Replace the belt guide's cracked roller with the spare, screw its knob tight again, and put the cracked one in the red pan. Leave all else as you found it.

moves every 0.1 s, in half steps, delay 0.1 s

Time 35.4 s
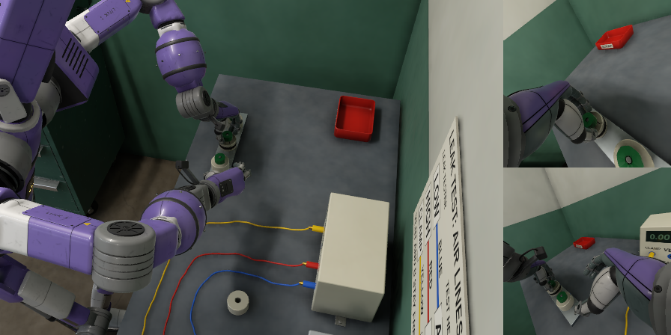C550 R483752453480564574597500526057t515511624i524583626m506583625r490540567e450680352 L483771502500600500431500427036t515479624i523428626m506428626r490459566e438673531

L499500502498610499500
L499500502499592497500
L501500503499570497500e453502529
L503500503500542500500
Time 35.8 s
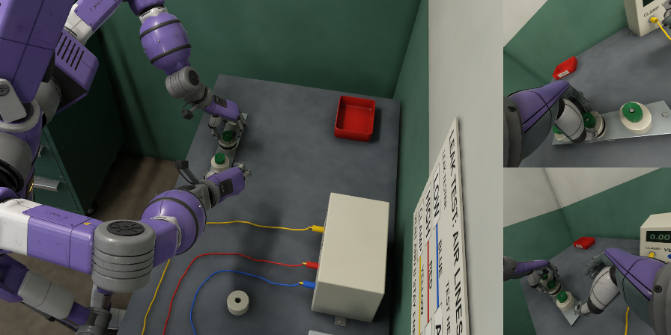C550 R483752453480564574597500526057t515511624i524583626m506583625r490540567e450680352 L483771502500600500400500493036t515479624i523428626m506428626r490459566e422672542

hold
hold
hold
Lt500498500i500504500m500504500
Lt500495500i500506500m500506500
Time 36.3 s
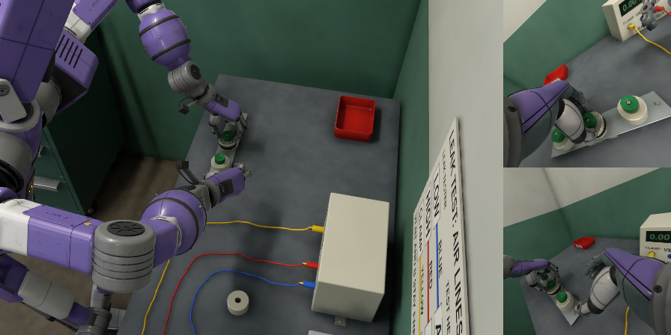C550 R483752453480564574597500526057t515511624i524583626m506583625r490540567e450680352 L483771502500600500400500505036t515479624i523428626m506428626r490459566e420672544

L500500500500498500500i500506500m500506500
Lt500496500i500506499m500506499
L500500500500494500500t500501500i500506500m500506500
L500500500500490500500t499500500i500501500m500501500
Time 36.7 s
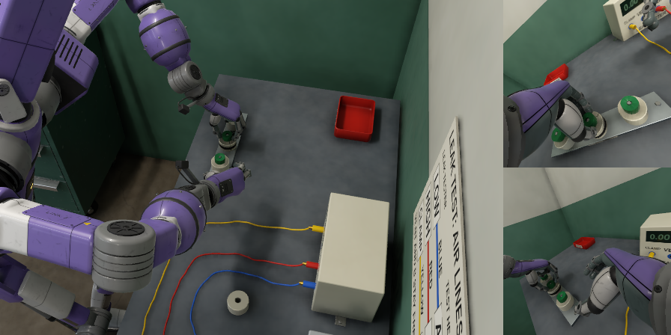C550 R483752453480564574597500526057t515511624i524583626m506583625r490540567e450680352 L483771502500600500400500504026t515475624i523435626m506434626r490459566e420672544

L498502499500474500500t501489498i500504499m500504498r500500499
L497502501500456500500t502477494i499509497m500509496r500500497
L499500502500426500500t504471490i498513495m500513494
L502500501499400502500t504473490r500500497
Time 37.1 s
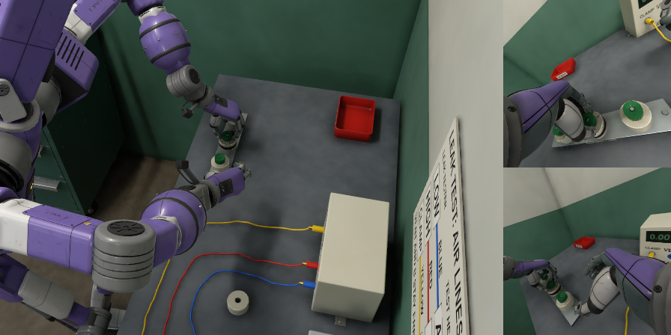C550 R483752453480564574597500526057t515511624i524583626m506583625r490540567e450680352 L483771502500600499401500485022t514473624i524436626m506435625r490459564e421674543

L502500501500392500500t504472490i497515495m499515494r500500497
L502500501502388501500
L500500500502388501500r500500497
L500500500499388502500
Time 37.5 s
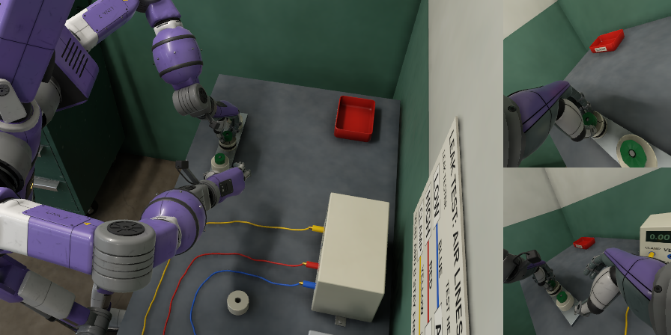C550 R483752453480564574597500526057t515511624i524583626m506583625r490540567e450680352 L483771502500600499440500420021t515473624i524437625m506437625r490459561e437675532

L500500500499386502500r500499497e545524451
L500500500499388502500
L500500500500388500500
L501500498500386500500r500499499e519532477
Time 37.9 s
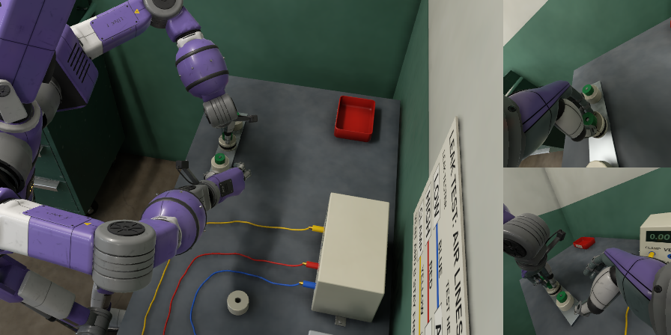C550 R483752453480564574597500526057t515511624i524583626m506583625r490540567e451680352 L483771502500600499518499402021t515473624i524437625m506437625r490458557e447679521

L501500498499390502500
L502500501499390502500
L501500498500388500500
L501500498500388500500e492526514
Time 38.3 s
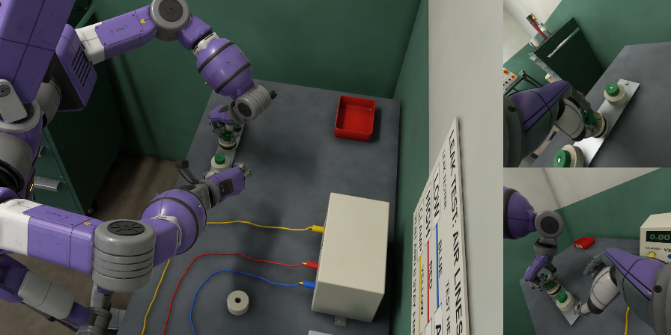C550 R483752453480564574597500525057t515511624i524583626m506583625r490540567e451680352 L483770502500600500586500448021t515472624i524437625m506437625r490458556e450685518

L502500501498388499500
L500500500498390499500
L500500500500388500500
L502500501500390500500e463482546
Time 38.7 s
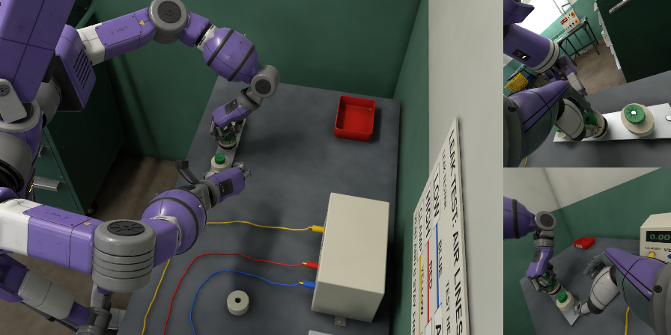C550 R483752453480564574597500526057t515511624i524583626m506583625r490540567e450680352 L483770502500600500596500529021t515472624i524436626m506437625r490457556e447689523

L502500501498386499500
L502500501498386499500
L500500500500390500500
L500500500500388500500
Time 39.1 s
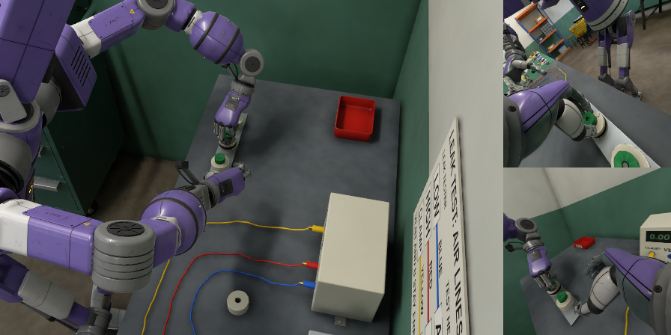C550 R483752453480564574597500526057t515511624i524583626m506583625r490540567e450680352 L483770502500600500543500590021t516472624i524436626m506437625r490457556e436685534

L499500502500386500500e411492560
L499500502500392500500
L500500500499410497500
L500500500499434497500
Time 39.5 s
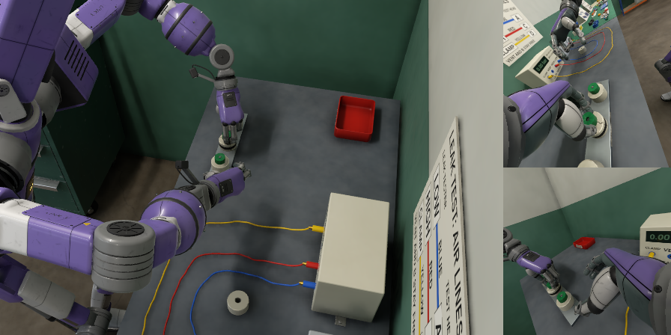C550 R483752453480564574597500526057t515511624i524583626m506583625r490540567e450680352 L483770502499600500463499593021t516472624i524436626m506437625r490457556e419683546

L500500500498464499500
hold
hold
hold
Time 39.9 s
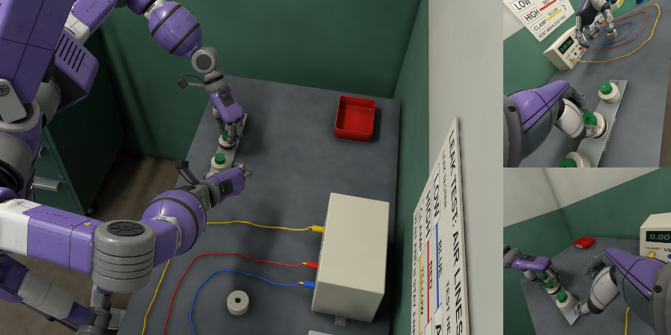C550 R483752453480564574597500526057t515511624i524583626m506583625r490540567e450680352 L483770502500600499436501577021t516472624i524436626m506437625r490457556e415679547

L500500500500502500500t501486496i499508497m500507497
L500500500500506500500t500501500i500501500m500501500
L500500500500516500500i500499500m500499500
L500500500502532501500t500501500i500498500m500498500
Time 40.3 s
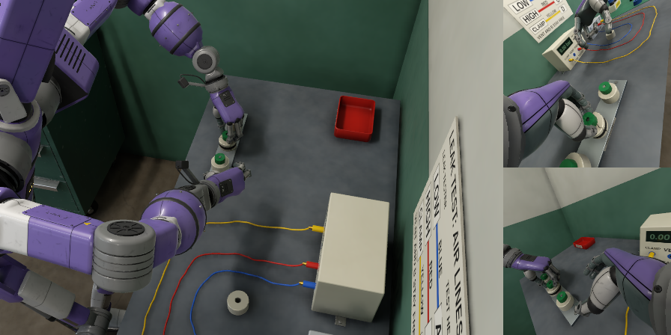C550 R483752453480564574597500526057t515511624i524583626m506583625r490540567e450680352 L483770502500600499439501579024t516474624i524435626m506436626r490457556e415680547

L499502502502562501500t499501500i500498500m500498500
L500502500500592500500t499502500i500498500m500497500
L499502497498608499500t499505500i499494500m500493500r500501503
L501500498498610499500t499503500i499494499m501493499r500502506e578518448
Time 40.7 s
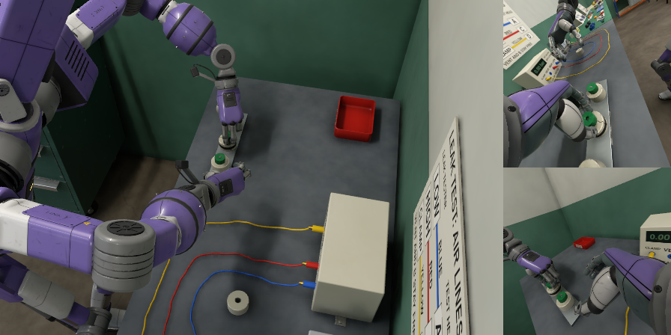C550 R483752453480564574597500525057t515511624i524583626m506583625r490540567e450680352 L483771502500600500487500599029t516476624i524432626m506433626r490458557e421683544

L500498500501610498500i500496500m501496500r500502506
L500500500503608499500i501500500r500501506
L503500499502608501500m500501500
L502500501502608501500i500501500
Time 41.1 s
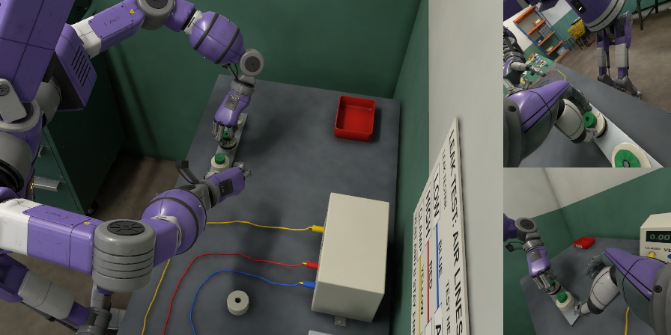C550 R483752453480564574597500525057t515511624i524583626m506583625r490540567e450680352 L483770502501600499562501578036t515479624i524428626m507427626r490460564e438686533

L499500502503610499500r500500501e548500441
L499500502503608499500
L502500501503608499500
L502498501503610497500
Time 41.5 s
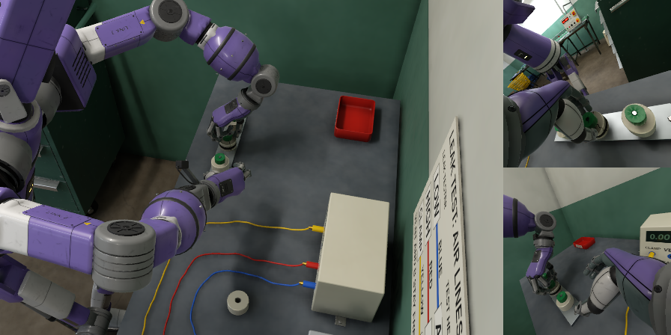C550 R483752453480564574597500526057t515511624i524583626m506583625r490540567e451680352 L483771502500600498599501510036t515479624i524428626m506428625r490460566e448686520

L501498503503612497500e510472480
L501498503503608499500
L502500501503606499500
L502500501501606498500e491468507
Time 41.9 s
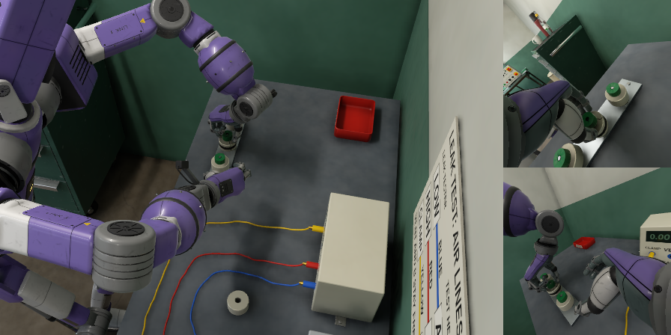C550 R483752453480564574597500526057t515511624i524583626m506583625r490540567e450680352 L483770502500600499576499435036t515479624i524428626m506428625r490460566e451681515

L500500500500608500500e481486527
L500500500501608498500e474492539
L500500500501608498500
L500500500501606498500
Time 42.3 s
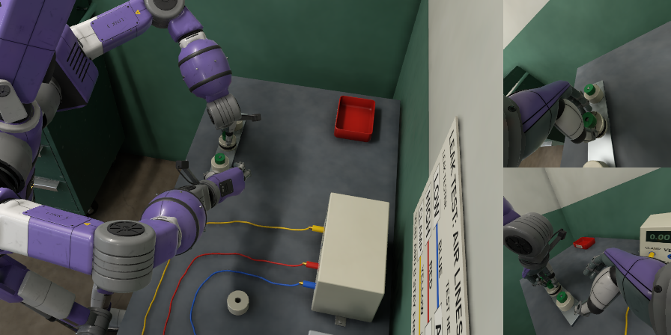C550 R483752453480564574597500526057t515511624i524583626m506583625r490540567e450680352 L483771502500600499505499400036t515479624i524428626m506428625r490460566e447677520

L500498500501606498500e455480549
L500500500498602499500
L500500500498584499500
L500500500500562500500
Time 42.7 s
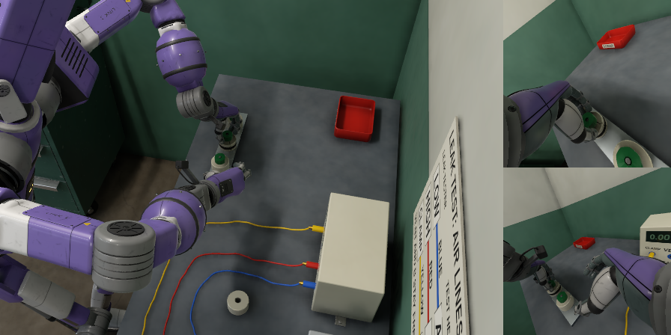C550 R483752453480564574597500526057t515511624i524583626m506583625r490540567e450680352 L483770502500600499434499424036t515479624i524428626m506428625r490460566e438672530

L500500500501534498500
hold
hold
hold
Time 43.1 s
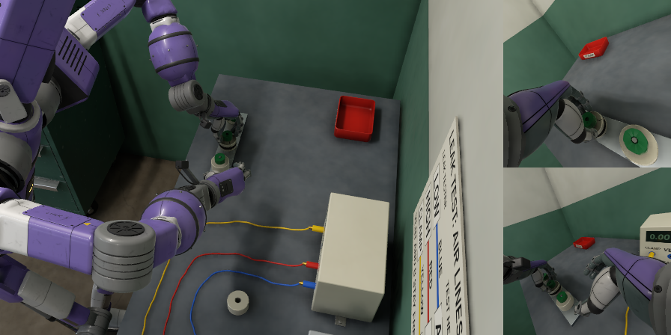C550 R483752453480564574597500526057t515511624i524583626m506583625r490540567e450680352 L483770502501600500420500440036t515479624i524428626m506428625r490460566e433672534

hold
Lt500497500i500504500m500503500
Lt500495500i500506500m500505500
L499500502499498502500t500495500i500506500m500505500
Lt500495500i500506500m500505500
L502500501500494500500t500495500i500506500m500505500
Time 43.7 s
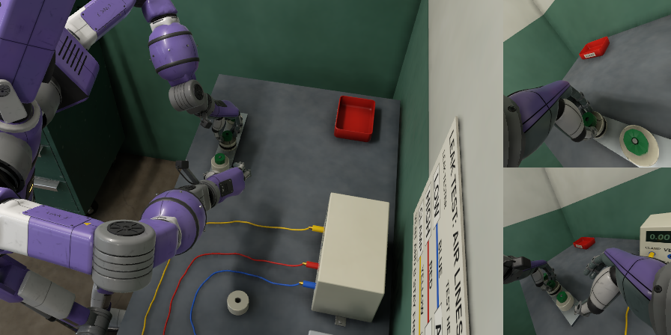C550 R483752453480564574597500526057t515511624i524583626m506583625r490540567e450680352 L483770502500600499420500440027t515475624i524433626m506432625r490460566e433672534

L500500500500490500500t500501500i500501500m500505500
L500500500500476500500t501489497i499506498m500504498r500500499
L500502500500458500500t502478493i498510496m500508496r500500497e524510481
L501502498500430500500t503477493i498511497m499508496
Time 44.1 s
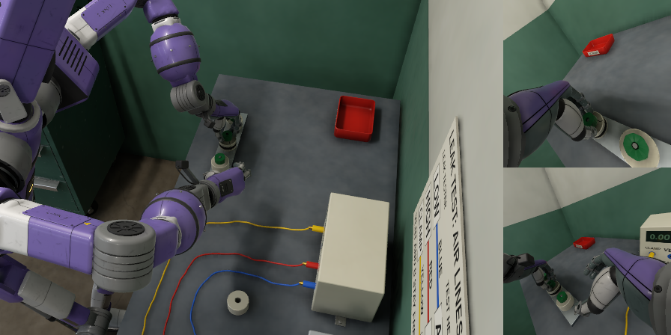C550 R483752453480564574597500526057t515511624i524583626m506583625r490540567e451680352 L483770502500600499426500433024t515474625i524436626m506435626r490460566e435672533

L500500500500408500500i498511496m499509496r500500497
L500500500502398501500t504477492r500500497
L500500500501394503500t504475491i498513495m500510495
L500500500499392502500t504472490i498514495m500512495r500500497
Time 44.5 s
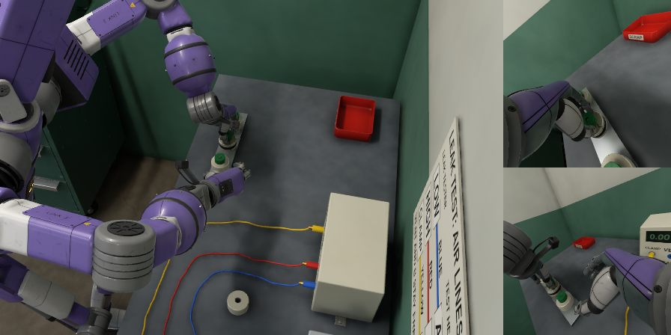C550 R483752453480564574597500526057t515511624i524583626m506583625r490540567e450680352 L483770502501600499479500402021t514472624i524437625m506436625r490460562e444674524

L500500500500392500500e523528473
L500498500500394500500r500499497
L500500500499396502500
L500500500499394502500e506532496
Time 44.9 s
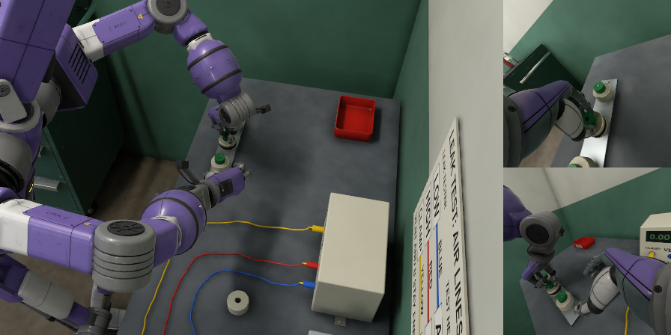C550 R483752453480564574597500525057t515511624i524583626m506583625r490540567e450680352 L483770502501600500555499417021t514472624i524436625m506435625r490459558e450680517

L500500500500396500500t505473490r500499499
L500500500500396500500
L500500500498396499500
L500500500498394499500r500499499e478520536
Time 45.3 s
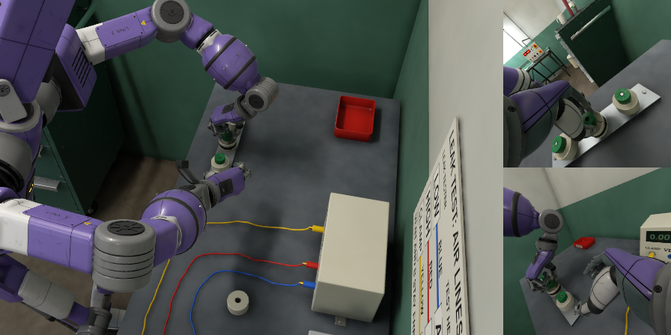C550 R483752453480564574597500526057t515511624i524583626m506583625r490540567e450680352 L483770502500600500598500480021t515472624i525436625m506435625r490458557e450686518

L500500500500394500500
L500498500499394502500
L500498500498396499500e457484552
L500500500498394499500
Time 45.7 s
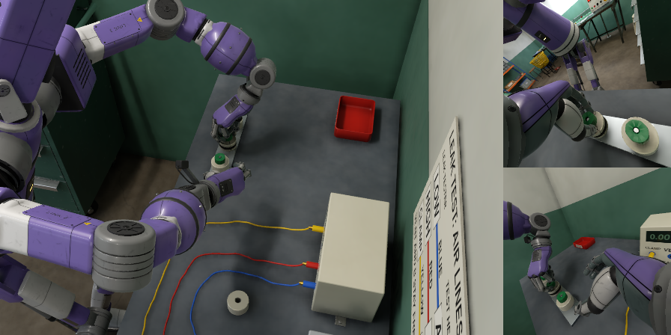C550 R483752453480564574597500526057t515511624i524583626m506583625r490540567e450680352 L483770502500600500583500556021t515472624i525436625m506436625r490457556e444688526

L500500500500394500500
L500500500500392500500
L500500500498394499500
L500500500498396499500
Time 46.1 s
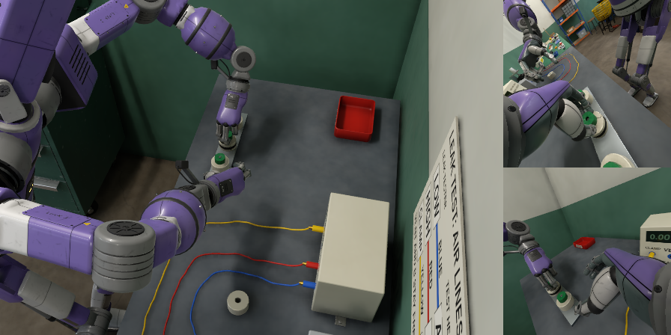C550 R483752453480564574597500526057t515511624i524583626m506583625r490540567e450680352 L483770502500600501518499598021t516472624i525436625m506436625r490457556e431684539

L500500500498400499500
L500498500498414499500
L500498500498438499500
L500498500500468500500
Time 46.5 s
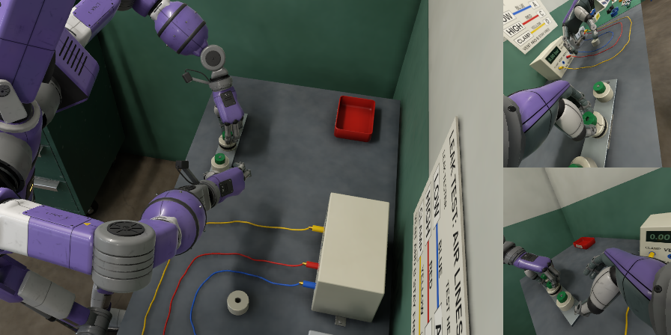C550 R483752453480564574597500526057t515511624i524583626m506583625r490540567e450680352 L483770502500600500448500586021t516472624i525436625m506436625r490457556e417680546

L500496500500488500500
hold
hold
hold
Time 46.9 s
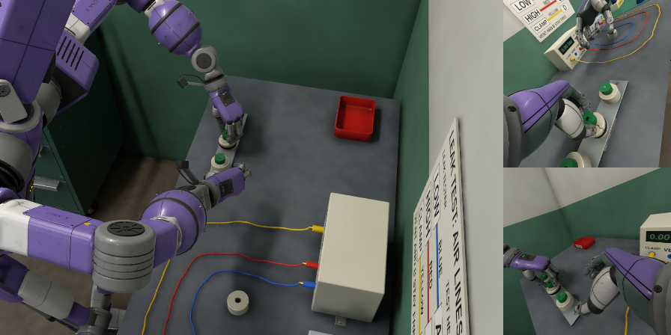C550 R483752453480564574597500526057t515511624i524583626m506583625r490540567e450680352 L483770502500600499436501577021t516472624i525436625m506436625r490457556e416677546

L502490501
L502478501503500499500
L503464503505504498500
L505452510507512494500
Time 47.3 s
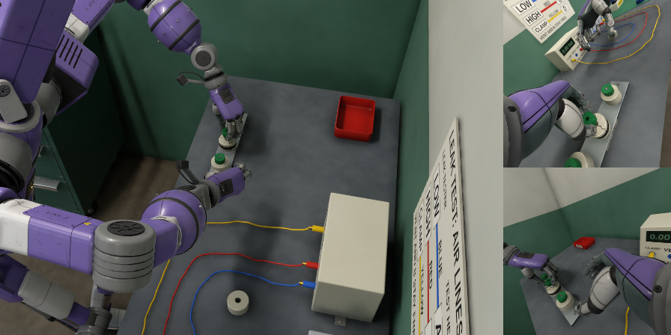C550 R483752453480564574597500526057t515511624i524583626m506583625r490540567e450680352 L483766503501600501437500577021t516472624i525436625m506436625r490457556e415675546

L510450530515530484500
R499500502 L516452547525544475500
R501498515 L521466557532552474500
R500496532 L520480559535554475500
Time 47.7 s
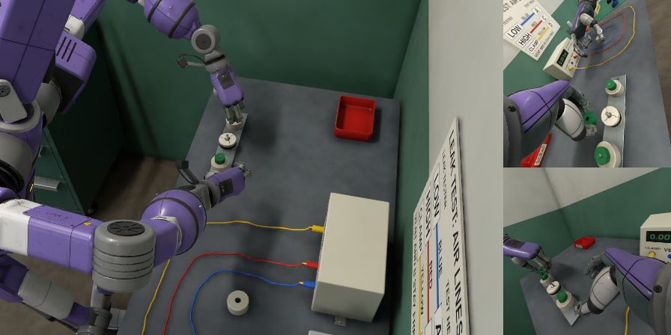C550 R483752453480564574597500526057t515511624i524583626m506583625r490540567e451680352 L486756510516598512457496590021t516472624i525436625m506436625r490457556e410673548

R502494561500498500500 L522490560539552476500t502473490i497515495
R503494587498496499500 L522494560543552476500
R502498606498496499500 L523498558546550479500
R503502610 L521502557547544484500e510494495
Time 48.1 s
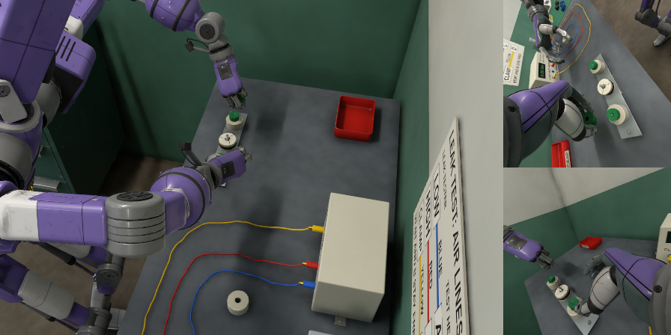C550 R483751468479564573596500528057t515511624i524583626m506583625r490540567e454677365 L492753524541587529492472596021t515472624i524436625m506436625r490457556e408674549

R502510612500498500500 L518504548544536487500e511488494
R503520610498498499500 L515504538536528490500e511488494
R503540600498498499500 L512502526526518493500
R503556582499498497500 L504502517515510495500
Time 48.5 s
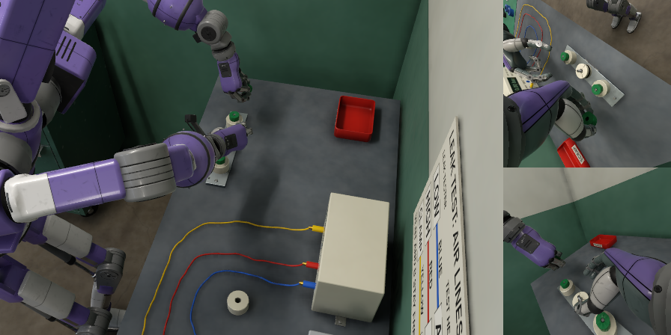C550 R483754492477565573595500530057t515511624i524583626m506583625r490540567e454676391 L496754534556572540511445583021t515472624i524436625m506436625r490457556e410672548

R502564552 L502500505507504498500
R501564526
R502558507e498568499
R500554500500500500500 L500500500
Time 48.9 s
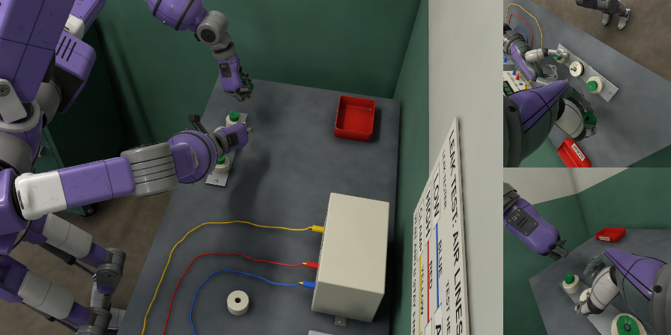C550 R483767502477565572595500531057t515511624i524583626m506583625r490540567e452690403 L497754535559569542513441580021t515472624i524436625m506436625r490457556e411671547

R501546498
R501540498e495550492
R500526500
R501514498
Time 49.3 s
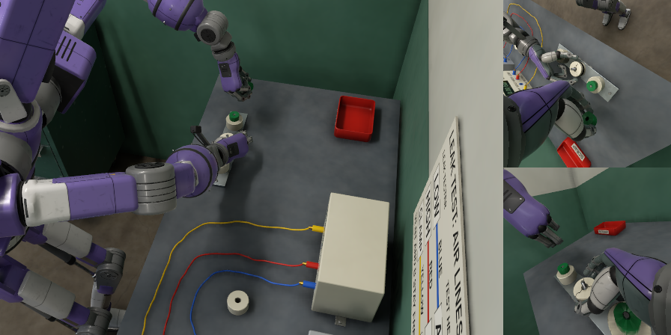C550 R483776501476565572595500531057t515511624i524583626m506583625r490540567e452702402 L497754535558570542513441580021t515472624i524436625m506436625r490457556e411671547

hold
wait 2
Rt500505500i500495500m500495500
hold
Rt500505500i500495500m500495500
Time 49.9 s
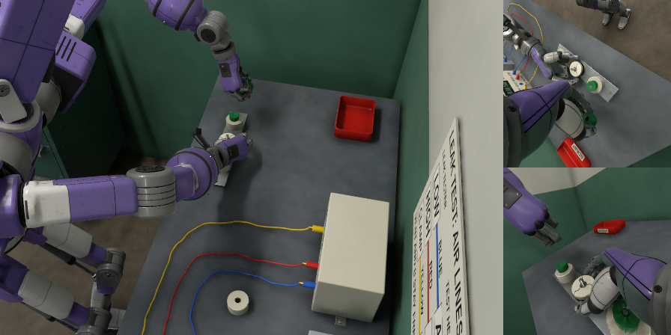C550 R483777501477565572595500531056t515511625i524582626m506582625r490540567e451704402 L497754535558570542513441580021t515472624i524436625m506436625r490457556e411671547

Rt500504500i500495500m500495500
Rt500504500i500494500m500495500
Rt500499500i500499500m501500500
Rt501508499i499497499m500498499r500500499
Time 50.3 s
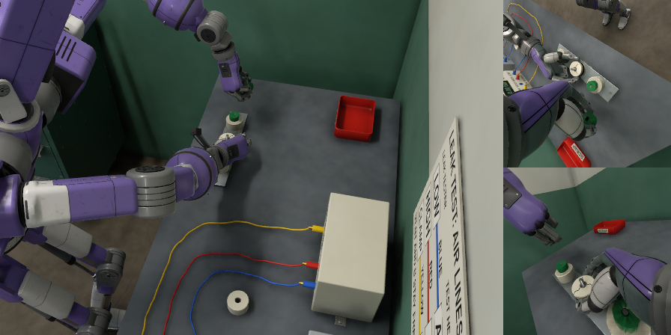C550 R483777501477565572595500531046t515515625i524576626m506576625r490540567e451704402 L497754535558570542513441580021t515472624i524436625m506436625r490457556e411671547

Rt501517497i499493498m500494498r500500497
Rt502523495i499490498m499490497
Rr500500497
R500492500t502522495i499488498m500489497r500500497
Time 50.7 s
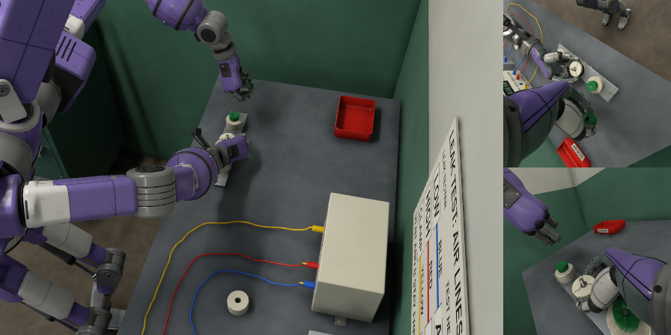C550 R483777501477565572595500531043t515517624i524576625m506576625r490540564e451704402 L497754535558570542513441580021t515472624i524436625m506436625r490457556e411671547

R500478500r500500497
R500462500t501521496r500500497
R500450500
R504442495r500501497
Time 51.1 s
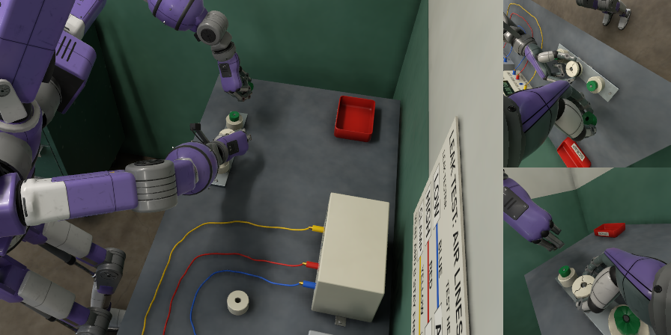C550 R483771501477565572595500531043t515517624i524575625m506576625r490540560e452700402 L497754535558570542513441580021t515472624i524436625m506436625r490457556e411671547

R509440488500502500500
R525444469500508500500
R543456444500512500500r500501498
R559474424500516500500
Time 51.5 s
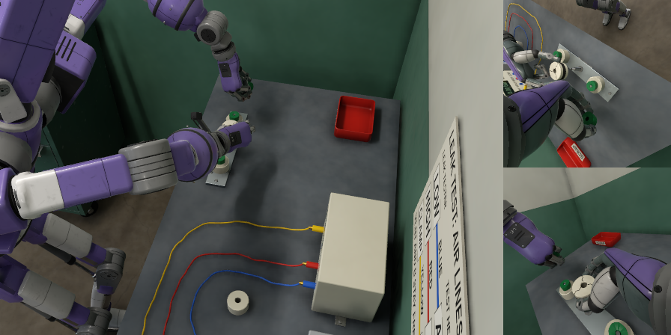C550 R487759497480565573596500527043t515517624i524575625m506576625r490541558e453685401 L497754535558570542513441580021t515472624i524436625m506436625r490457556e411671547

R567492414500518500500
R564514415499518502500
R563534419500518500500
R555554429500516500500e507562449
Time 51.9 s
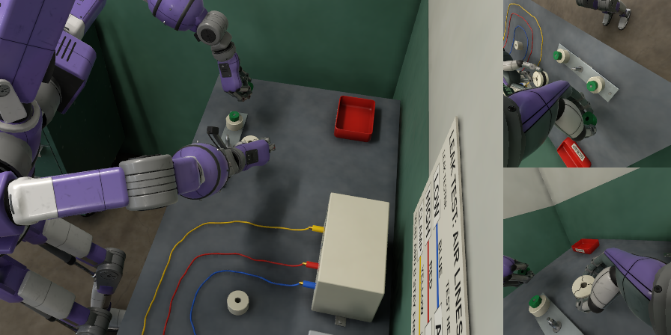C550 R502759479489565575599500514043t515517624i524575625m506576625r490542556e455682390 L497754535558570542513441580021t515472624i524436625m506436625r490457556e411671547

R542570446500512500500
R529572464500508500500
R513560482 Lt501473490m500511495
R505548493500502500500
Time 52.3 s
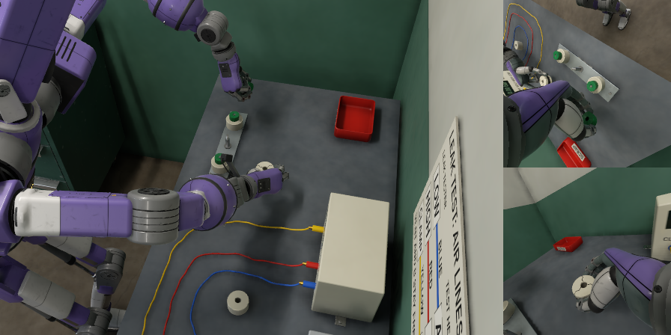C550 R510773469495565576600500506043t515517624i524575625m506576625r490542556e456696382 L497754535558570542513441580021t515472624i524436625m506436625r490457556e411671547

R501534498
R500524500t503522495r500501500
R500512500 Lt503481494i498512496m500509496
Lt503482495m500509497
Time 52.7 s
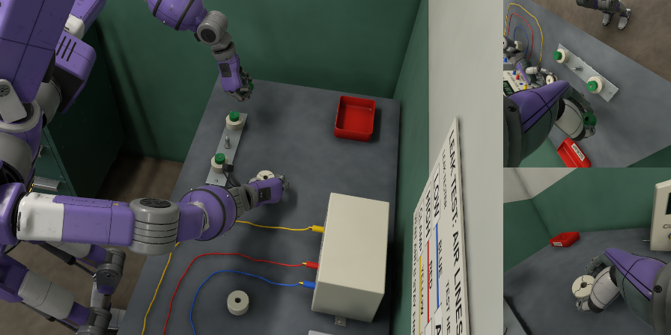C550 R510780468495565576600500506043t515517624i524575625m506576625r490543556e454705382 L497754535558570542513441580021t513471624i524436625m506435625r490457556e411671547

hold
R500500500 Lt503481494i497511497
hold
hold
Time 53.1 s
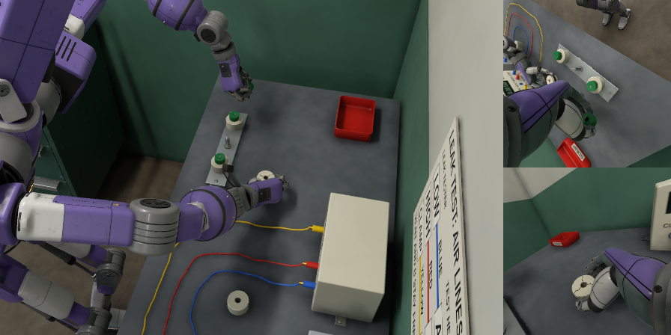C550 R510780469495565576600500506043t516517624i524575625m506576625r490543556e454706382 L497754535558570542513441580022t514472624i524436625m507435625r490457556e411671547

Rt501511498i499494499m500494499
R500500500t500500501i500499500m500499500
Rt500499500i500501500m500501500
Rt500499500i500502500m500502500
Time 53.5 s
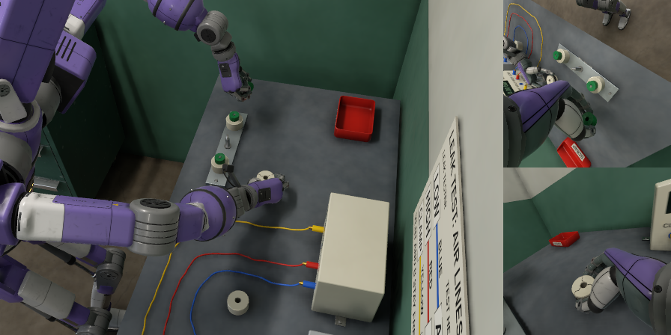C550 R510780469495565576600500506046t515515625i524576625m506576625r490543556e454706382 L497754535558570542513441580022t514472624i523436626m507435625r490457556e411671547

Rt500499499i500503500m500503500
Rt500498500i500503500m500503500
Rt500496500i500505500m500505500r500498504
Rr500499505
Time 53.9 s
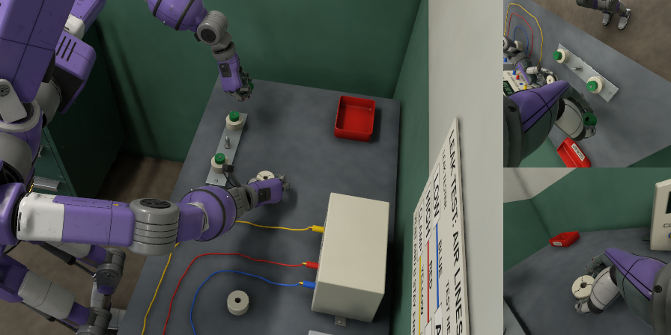C550 R510780469495565576600500506051t515513624i524579625m506580625r490543556e454706382 L497754535558570542513441580022t514472624i523436626m507435625r490457556e411671547

Rt500498500r500499505 Lt504481494
Rr500499505
R500494500r500499505
R500482500r500499504
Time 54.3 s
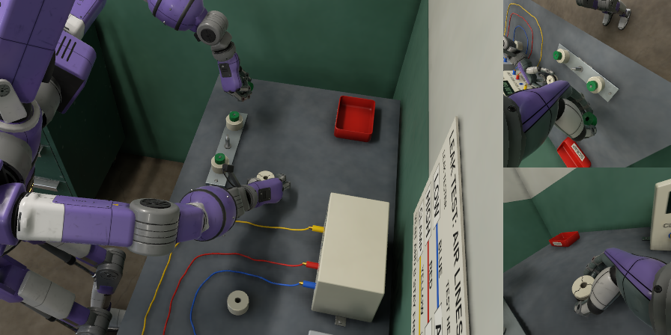C550 R510780469495565576600500506057t515511624i524582625m506583625r490541563e454706382 L497754535558570542513441580022t516472624i523436626m507435625r490457556e411671547

R499468497
R498458493500502500500
R493454474500504500500
R487456446500506500500
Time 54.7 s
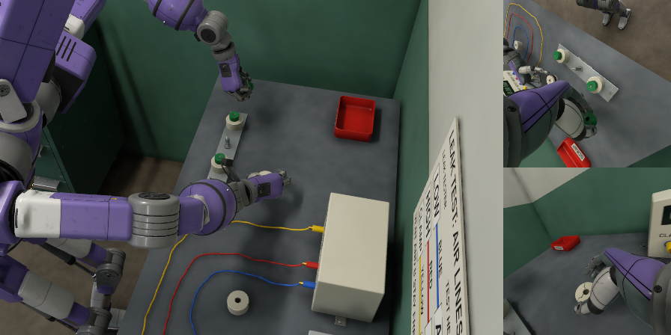C550 R510773467496565576600500505057t515510624i524582625m506583625r490540566e455699381 L497754535558570542513441580022t516472624i523436626m507435625r490457556e411671547

R479462419500508500500
R474468405500510500500
R474474400500512500500 Lt501481494m499508497
R474478396500512500500
